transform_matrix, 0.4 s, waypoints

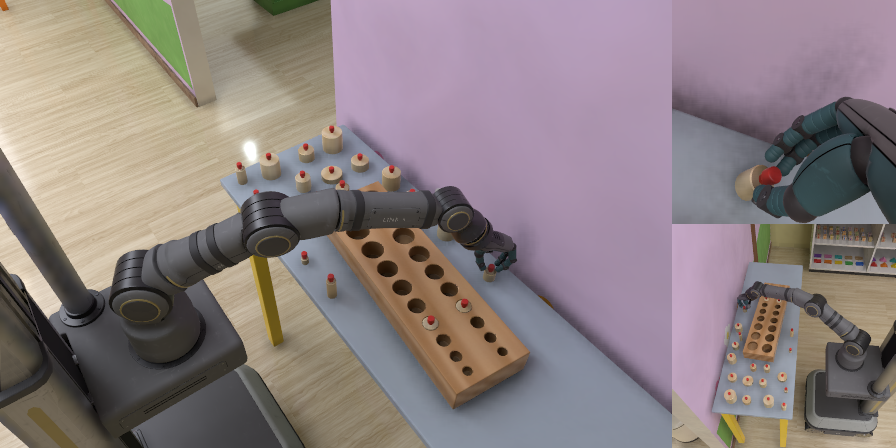R 656 -261 41, 0 0 -100, 88 -48 0, 18, tips 13 23 104, 20 54 105, 6 52 106. Base. Camera 38 -693 939, 35 58 -74, 83 -55 -4
matrix: 0.478 0.878 0.001 0.656 0.878 -0.478 -0.001 -0.261 0.000 0.001 -1.000 0.041; gripper: 0.018; thumb: 0.013 0.023 0.104; index: 0.020 0.054 0.105; middle: 0.006 0.052 0.106
base: 0.000 0.000 0.000

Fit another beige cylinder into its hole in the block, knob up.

matrix: 0.478 0.879 0.001 0.656 0.879 -0.478 -0.001 -0.261 0.000 0.002 -1.000 0.039; gripper: 0.000; thumb: 0.013 0.030 0.105; index: 0.020 0.045 0.106; middle: 0.005 0.043 0.105
